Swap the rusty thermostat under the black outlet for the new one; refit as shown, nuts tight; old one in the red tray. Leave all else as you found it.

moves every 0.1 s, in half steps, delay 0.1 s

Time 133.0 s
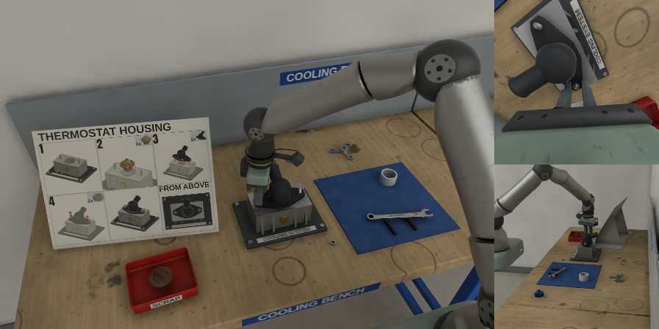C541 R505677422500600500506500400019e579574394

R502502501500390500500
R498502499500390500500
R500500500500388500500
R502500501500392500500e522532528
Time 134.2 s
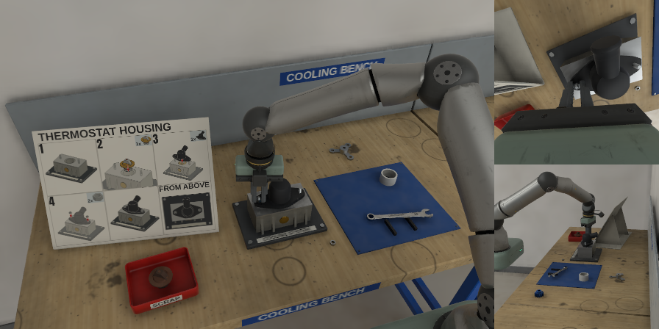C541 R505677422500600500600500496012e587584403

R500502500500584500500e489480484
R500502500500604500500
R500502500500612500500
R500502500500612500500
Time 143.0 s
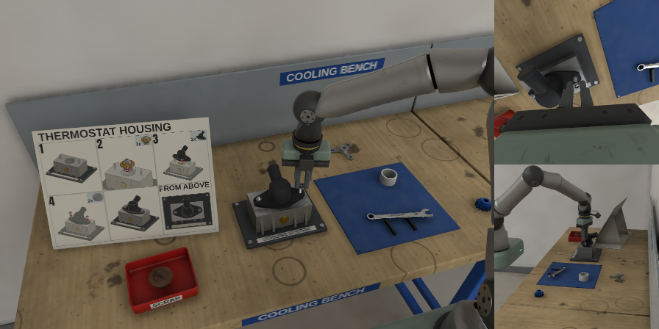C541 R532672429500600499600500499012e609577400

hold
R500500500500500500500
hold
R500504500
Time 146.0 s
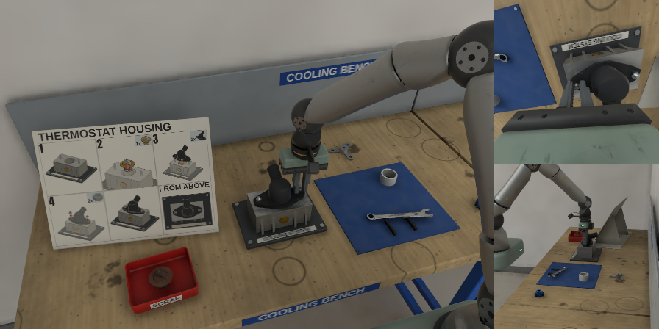C541 R532677429500600501400500505012e582561380

R500500500500616500500
R500500500500616500500
R500500500500616500500e477498486
R500500500500616500500
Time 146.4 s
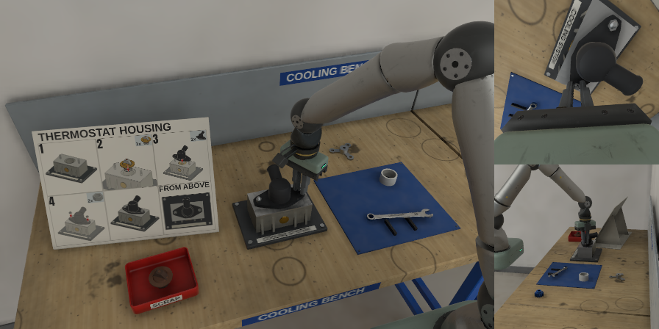C541 R532677429501600500433500574012e577560376

R500500500499616502500
R500500500500616500500
R500500500500612500500
R500500500500596500500
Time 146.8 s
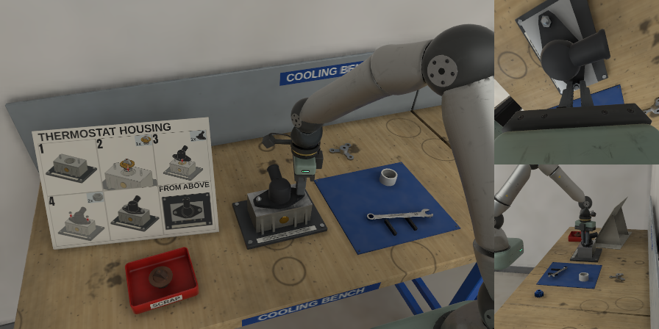C541 R532677429501600499526500597012e570559372

R500500500500574500500
R500500500500540500500
R500500500500512500500
R500500500500502500500
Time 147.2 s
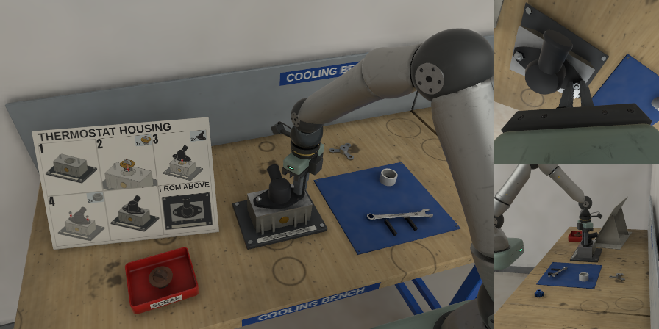C541 R532677429500600499565500576012e567559370

hold
R500500500500500500510
R500500500500500500507
R500500500500496500500
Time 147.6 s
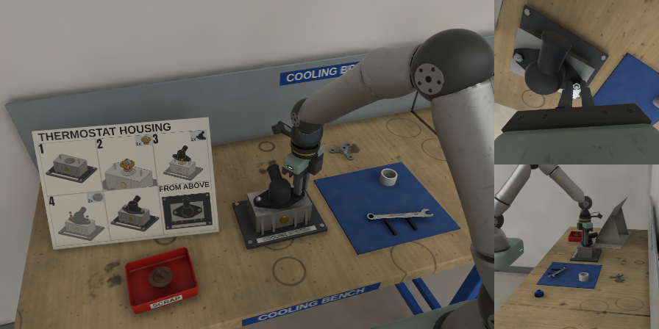C541 R532677429500600499566500575021e567559370

R500500500500472500500
R500498500500442500500
R500498500500416500500
R500500500500398500500e529500520
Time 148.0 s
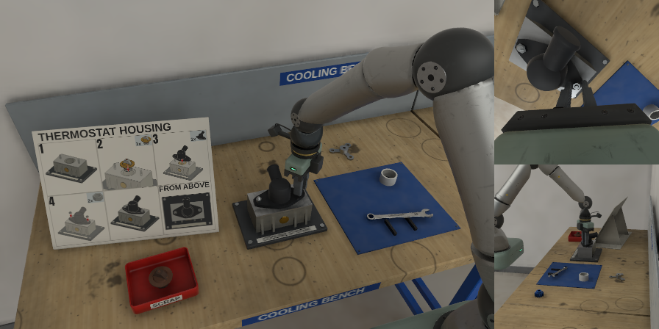C541 R532677429500600499540500592019e570559372

R500500500500390500500
R502500501500388500500
R500500500500388500500
R500500500500388500500
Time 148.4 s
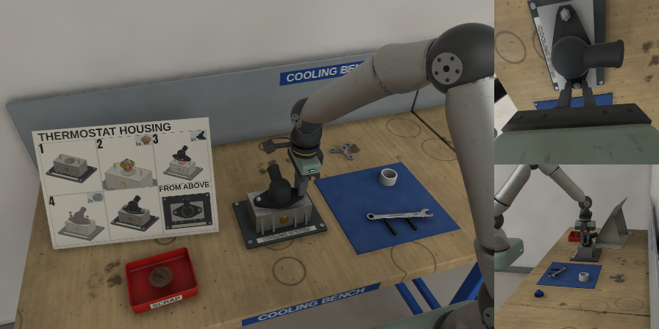C541 R532677429501600500458500591019e576559376

R500500500500388500500
R500500500500388500500e532506523
R500502500500388500500
R500502500500390500500
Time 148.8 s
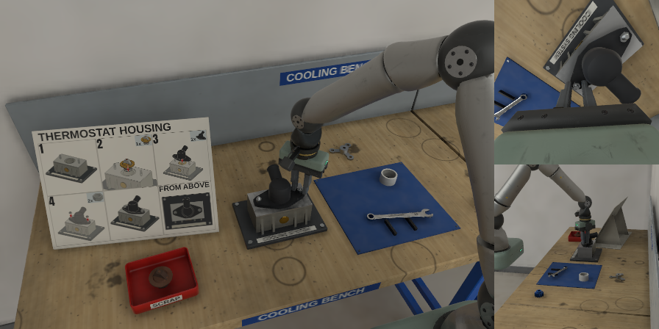C541 R532677429500600501404500527019e582560380

R500500500500388500500
R500500500500388500500
R500500500500388500500
R500500500500390500500e534516526
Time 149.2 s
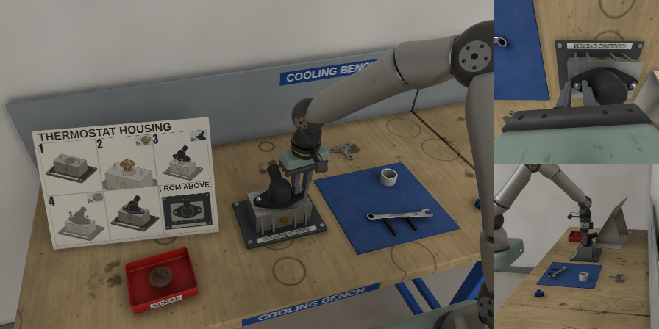C541 R532677429500600501416500445019e589562385

R500500500501390498500
R500502500501388498500
R499500497500388500500
R500500500500388500500e539524530
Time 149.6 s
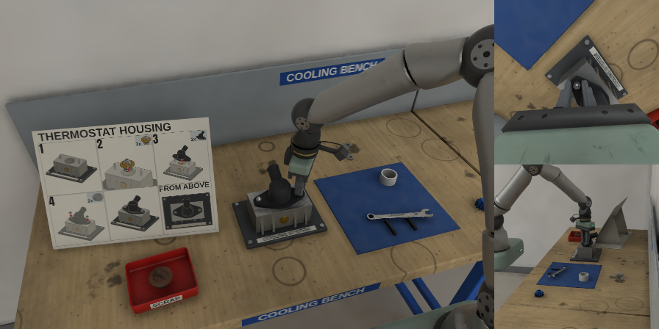C541 R532677429500600501476501403019e594565389

R502500501500388500500
R500500500500390500500
R500500500500388500500
R500502500500392500500
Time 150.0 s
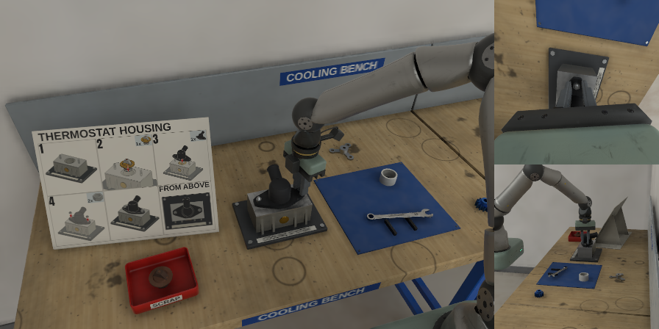C541 R532676429500600500566500425019e603572396

R500502500500408500500
R500500500500430500481e521524520
R500500500500460500500
hold
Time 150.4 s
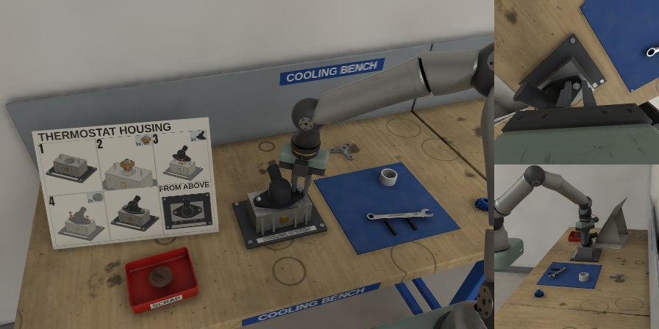C541 R532677429500600500598500478012e607577400

hold
R500500500500506500500
R500500500500528500500
R500500500500558500500
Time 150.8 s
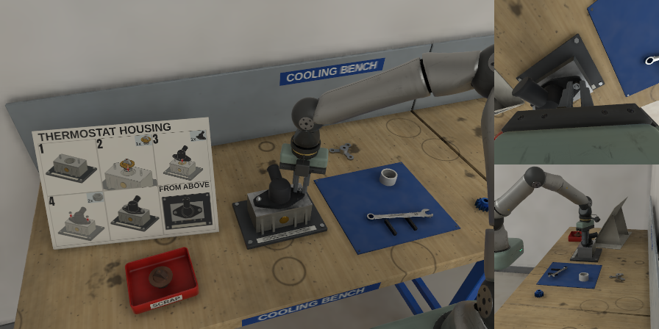C541 R532677429500600500598500479012e607577400

R500500500500584500500
R500500500500602500500
R500500500500610500500e472474476
R500500500500612500500
